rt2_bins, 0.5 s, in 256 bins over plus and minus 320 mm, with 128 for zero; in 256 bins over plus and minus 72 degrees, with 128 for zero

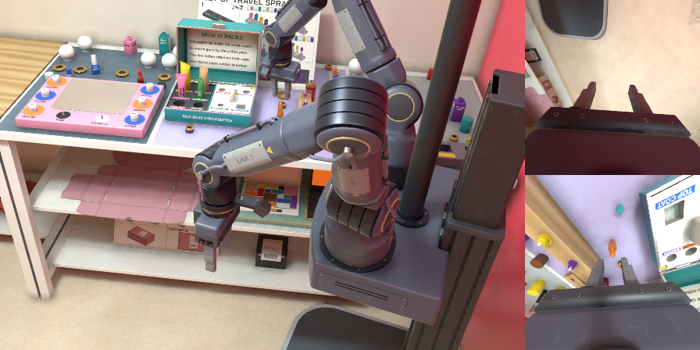R 434 -445 877, -2 -21 -98, 100 -9 0, 31. L 310 311 927, 0 0 -100, 0 100 0, 60. Base. Camera -24 1056 1749, 25 -75 -61, -94 -35 5

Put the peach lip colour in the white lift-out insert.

0 128 127 110 128 128 127 184 128 128 128 128 128 128 116 128 128 128
